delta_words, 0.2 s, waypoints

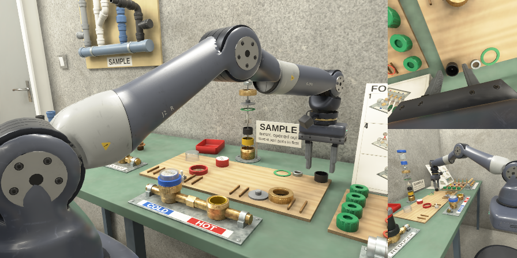R 334 286 715, -1 100 -1, -81 0 58, 49. Base. Camera 340, -1 23 97, 100 4 0

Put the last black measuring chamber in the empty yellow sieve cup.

R right 7 away 4 tipaway 0
